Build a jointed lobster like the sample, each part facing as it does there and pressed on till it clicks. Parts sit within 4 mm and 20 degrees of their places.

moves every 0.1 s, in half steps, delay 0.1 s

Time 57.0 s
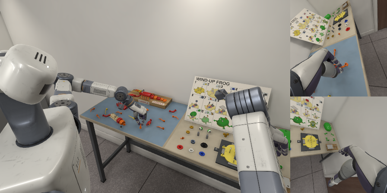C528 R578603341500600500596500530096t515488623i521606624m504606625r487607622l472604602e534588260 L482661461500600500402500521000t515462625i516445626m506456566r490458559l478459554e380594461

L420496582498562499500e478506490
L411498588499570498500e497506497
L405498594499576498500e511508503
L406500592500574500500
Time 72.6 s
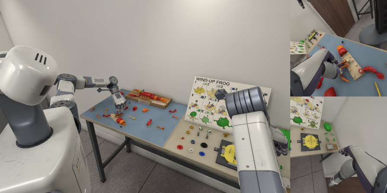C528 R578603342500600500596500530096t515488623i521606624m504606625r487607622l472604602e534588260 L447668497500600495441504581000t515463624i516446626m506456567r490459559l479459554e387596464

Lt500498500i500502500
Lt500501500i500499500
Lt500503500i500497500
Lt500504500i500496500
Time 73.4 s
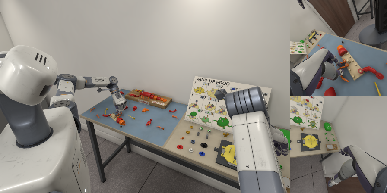C528 R578603342500600500596500530096t515488623i521606624m504606625r487607622l472604602e534588260 L447668497500600495441504581003t515466624i516441626m506457569r490459561l478459555e387596464

L498500501t500499500m500500502r500500502l500501501
L497498503i500499500
L497494503r500501501
L499488502t500502500i500498499m500500502r500500502l501500501
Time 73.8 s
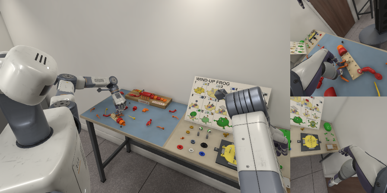C528 R578603342500600500596500530096t515488623i521606624m504606625r487607622l472604602e534588260 L447668498500600495441504581002t515466624i516440626m506456570r490459563l478460556e386596464

L500484500r500500502l501500502
L498484501498500501500m500500502r500500502
L489490499496500507500m500500502r500500502
L479496498494500514500r500501501l500501501
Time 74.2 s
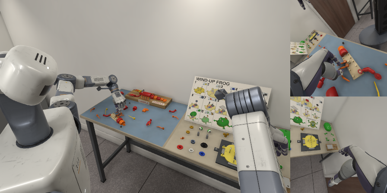C528 R578603342500600500596500530096t515488623i521606624m504606625r487607622l472604602e534588260 L445665498498600494441504581005t515467624i516438625m506457573r490459565l479460558e386596464

L470500496493500521500
L470500496495500520500l500501501
L479500498496500514500
hold
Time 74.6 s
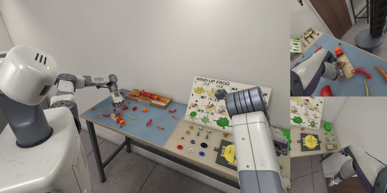C528 R578603342500600500596500530096t515488623i521606624m504606625r487607622l472604602e534588260 L440665497488599491441500581005t515467624i516438625m506457574r490460566l479461559e387595464

hold
hold
L502502499
L504506501502500499500
L504514501
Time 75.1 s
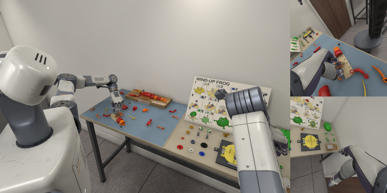C528 R578603342500600500596500530096t515488623i521606624m504606625r487607622l472604602e534588260 L440665497487599491441500581005t515467624i516438625m506457574r490460566l479461559e387595464

L502522499
L500524500
L500522500
L498518501
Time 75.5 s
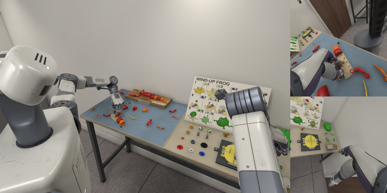C528 R578602341500600500596500530096t515488623i521606624m504606625r487607622l472604602e534588260 L441668497488599491441500581004t515467624i516440624m506457574r490460566l479461559e388596464

Li499499501
hold
Li499497502
Li499496502
L495510506i499495502
L495500506
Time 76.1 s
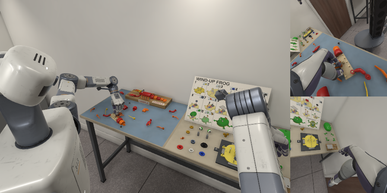C528 R578603341500600500596500530096t515488623i521606624m504606625r487607622l472604602e534588260 L441668496488599491441501581004t515467624i516441625m506457574r490460566l479461559e388596464

L497490505i499494502
L499480502
L494474502500490500500t500503500i499496500
L484478503502470499500i500499499
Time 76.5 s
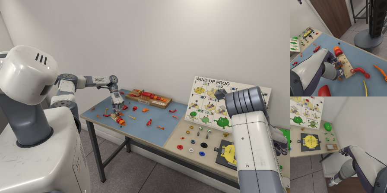C528 R578603342500600500596500530096t515488623i521606624m504606625r487607622l472604602e534588260 L441665497487599491440500580007t515468624i515435627m506456574r490460566l479461559e387595464

Re500498500 L473486506501446498500i500500499e435502469
L462490511503426497500e413504452
L456494513503412497500e402504441
L451496512503404497500
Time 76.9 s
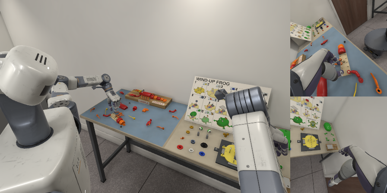C528 R578602342500600500596500530096t515488623i521606624m504606625r487607622l472604602e534587260 L435663499493599488412499547009t515470624i515436626m506456574r490460566l479461559e372596456

L451498512504402499500
L451498512504402499500
L451500512504402499500
L451500512504402501500
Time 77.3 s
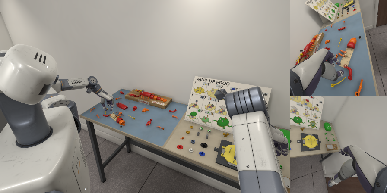C528 R578603342500600500596500530096t515488623i521606624m504606625r487607622l472604602e534587260 L425663502502599489403500477009t515470624i515436626m506456574r490460566l479461559e356592443

L455500511504406501500
L460498512504412501500
L464500511504422501500
L475500507502442501500
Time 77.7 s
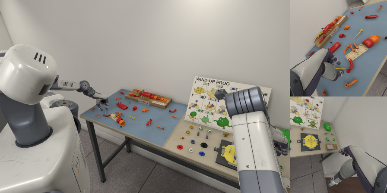C528 R578603342500600500596500530096t515488623i521606624m504606625r487607622l472604602e534587260 L418663504505600493425500433009t515470624i515436626m506456574r490460566l479461559e351577435

L485500504502464501500
L491500505502476499500e523456508
L491500505500480500500e521466507
L490500503500480500500e526462509
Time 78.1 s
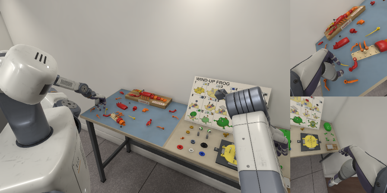C528 R578603342500600500596500530096t515488623i521606624m504606625r487607622l472604602e534587260 L415663505506600496442500419009t515470624i515436626m506456574r490460566l479461559e356566436

L490500503501482502500e537452514
L489498505502480501500
L490500503501482502500
L496500499500482500500e611420539
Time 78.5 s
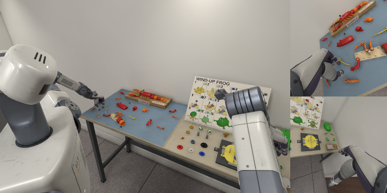C528 R578603342500600500596500530096t515488623i521606624m504606625r487607622l472604602e534587260 L413662505506600497452500412009t515470624i515436626m506456574r490460566l479461559e367554440

L496502499498482499500e616436539
L490502501500474500500
L483502505501466502500
L477502507501458504500
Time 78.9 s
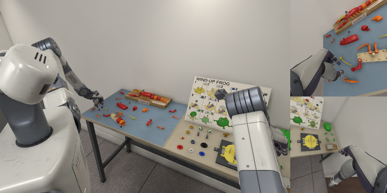C528 R578603342500600500596500530096t515488623i521606624m504606625r487607622l472604602e534587260 L412663505507600498465500406009t515470624i515436626m506456574r490460566l479461559e390543447

L475500507501454502500
L473500506501444502500
L465500508501426504500
L460500512499414504500e654510520
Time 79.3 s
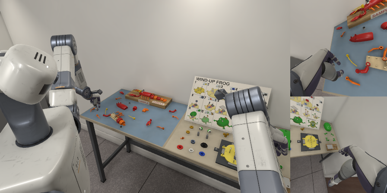C528 R578602342500600500596500530096t515488623i521606624m504606625r487607622l472604602e534587260 L405663507505600501509500400009t515470624i515436626m506456574r490460566l479461559e410541450

L460500512499410504500e667528516
L460500514499412504500e665546510
L458502512497408505500e645558506
L456502513497406503500
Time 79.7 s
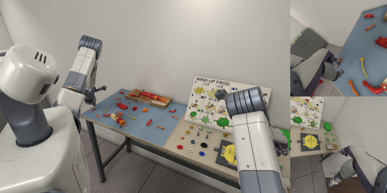C528 R578603342500600500596500530096t515488623i521606624m504606625r487607622l472604602e534587260 L399663509503600502556500417009t515470624i515436626m506456574r490460566l479461559e440548452

L460502512497412503500
L464500511497422503500
L471502508499440502500e492518515
L476502505499454502500
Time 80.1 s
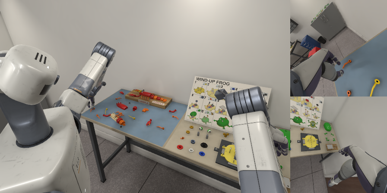C528 R578603342500600500596500530096t515488623i521606624m504606625r487607622l472604602e534587260 L391663512500600501591500459009t515470624i515436626m506456574r490460566l479461559e446555454

L486502502500474500500
hold
hold
hold
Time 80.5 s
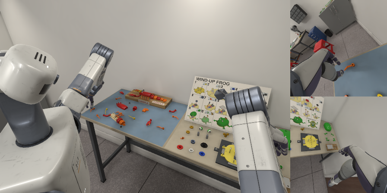C528 R578603342500600500596500530096t515488623i521606624m504606625r487607622l472604602e534587260 L390663512500600501594500467009t515470624i515436626m506456574r490460566l479461559e444555455

L503512512e494510508
L509522522498500501500e487518514
L507530523e484524517
L505528517e487522514
L502524508e493516510
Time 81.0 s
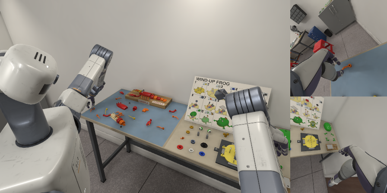C528 R578603342500600500596500530096t515488623i521606624m504606625r487607622l472604602e534587260 L391668515500600500594500467009t515470624i515436626m506456574r490460566l479461559e442559458

L503518503e494512508
Le497506503
L500504500
hold
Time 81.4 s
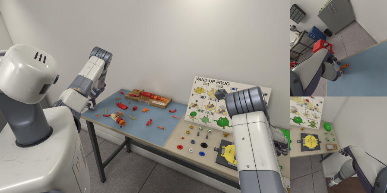C528 R578603342500600500596500530096t515488623i521606624m504606625r487607622l472604602e534587260 L391670516500600500594500467009t515470624i515436626m506456574r490460566l479461559e441561459

Lt501495500i501506500
hold
Li501506500
Lt500496500i501506500
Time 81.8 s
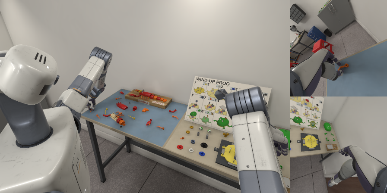C528 R578603342500600500596500530096t515488623i521606624m504606625r487607622l472604602e534587260 L391670516500600500594500467003t515466624i516441626m506456574r490460566l479461559e441560459

Lt500496500i501506500
Lt500496500i501506500
Lt500499500i500503499
Lt500496499i500506498m500500499l500499499
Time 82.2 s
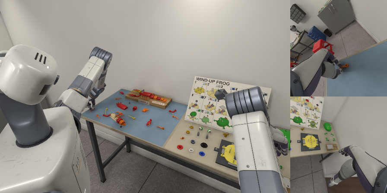C528 R578603342500600500596500530096t515488623i521606624m504606625r487607622l472604602e534587260 L391670516500600500594500467000t515464625i517445627m506456574r490460566l479461559e441560459

Lt500494498i500507497m500500497r500500497l501499498
L500496500t501492498i501507498l501500497e496494499
L500488500m500500497r500500497l501500497e491486496
L500480500t501493498m500500497r500500497e488480495
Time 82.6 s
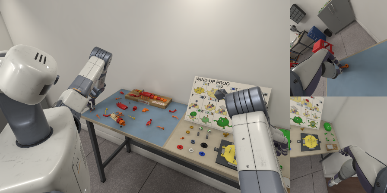C528 R578603342500600500596500530096t515488623i521606624m504606625r487607622l472604602e534587260 L392670516500600500594500467000t515463625i516446626m506456571r490460563l479461557e440559459

L500478500m500500497l500499498e488478493
L498484499e492484494
Lm500500498r500499498l500499499e495492497
L500498500
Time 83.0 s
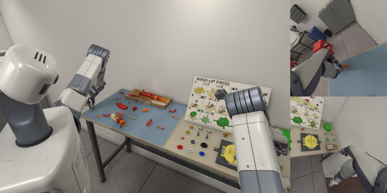C528 R578603342500600500596500530096t515488623i521606624m504606625r487607622l472604602e534587260 L391666516500600500594500467000t515463625i516446626m506456568r490460561l479460555e438556458

hold
hold
hold
L519496486501504502500e512488490
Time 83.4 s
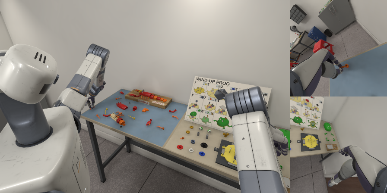C528 R578603342500600500596500530096t515488623i521606624m504606625r487607622l472604602e534587260 L391666516500600500594500467000t515463625i516446626m506456567r490459559l479459554e438556458

L540490472501506502500e523476479
L565486452500510500500e538464466
L580488439500512500500e545460460
L592494430500514500500e550462456
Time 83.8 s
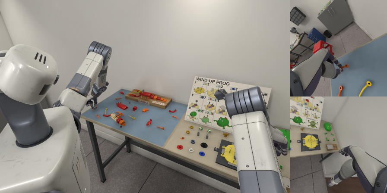C528 R578603342500600500596500530096t515488623i521606624m504606625r487607622l472604602e534587260 L401664508500600500592500462000t515463625i516446626m506456567r490459559l479459554e444551452

L600500427500514500500e536460458
L598502428498514501500e503458468
L594502431500514500500e475458478
L584504438499514498500e469468488
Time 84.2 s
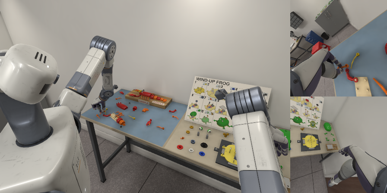C528 R578603342500600500596500530096t515488623i521606624m504606625r487607622l472604602e534587260 L420664494499600500588501453000t515463625i516446626m506456567r490459559l479459554e448543446

L572506448499512498500e476482495
L557510460500508500500e480494504
L541514469500506500500e482502509
L524510483e486504508
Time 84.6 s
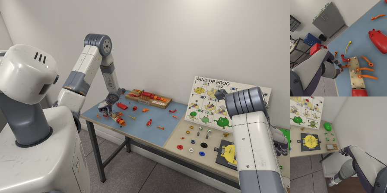C528 R578603342500600500596500530096t515488623i521606624m504606625r487607622l472604602e534587260 L432666485499600500585501447000t515463625i516446626m506456567r490459559l479459554e444541445

hold
hold
hold
hold
Le491500505
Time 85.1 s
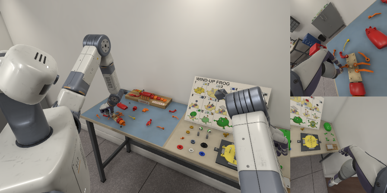C528 R578603342500600500596500530096t515488623i521606624m504606625r487607622l472604602e534587260 L433666484500600500585501447000t515463625i516446626m506456567r490459559l479459554e443541446

Le481500507
Le476502509
L500502500e476504511
L500504500e479506512
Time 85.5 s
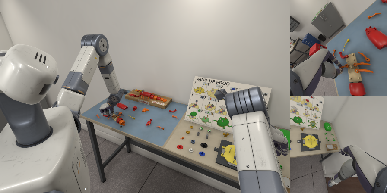C528 R578603342500600500596500530096t515488623i521606624m504606625r487607622l472604602e534587260 L432667484500600500585500447000t515463625i516446626m506456567r490459559l479459554e439542448

L500506500e479506512
L501506502e479508512
L501504502e478508511
L502504501e478506511
